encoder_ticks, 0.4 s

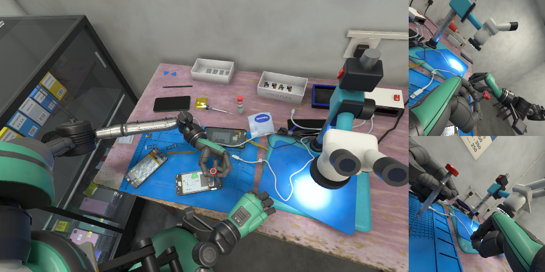R joints 24 21 -61 106 -42 -53 67, 495 46 50, 61 10 -79, 76 24 61, 0, tips 13 40 123, 21 48 125, 4 50 125, -12 51 122, -28 53 109. L joints 18 48 -28 86 136 -66 -16, 411 145 94, -49 -86 -15, -87 49 2, 0, tips 17 -38 106, 19 -54 107, 7 -45 63, -10 -43 56, -22 -41 51. Torso joints 245. Camera 362 -77 694, 13 52 -84, 88 -45 -15
2320,2283,1350,3253,1574,1442,2809,0,13,40,123,21,48,125,4,50,125,-12,51,122,-28,53,109,2247,2593,1727,3023,3601,1297,1869,0,17,-38,106,19,-54,107,7,-45,63,-10,-43,56,-22,-41,51,245

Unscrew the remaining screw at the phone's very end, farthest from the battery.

2320,2283,1350,3253,1574,1442,2809,0,15,42,123,22,51,125,4,50,125,-12,51,122,-28,53,109,2412,2514,1643,2857,3546,1072,1860,0,19,-53,98,22,-39,97,7,-45,63,-11,-43,56,-21,-41,52,245
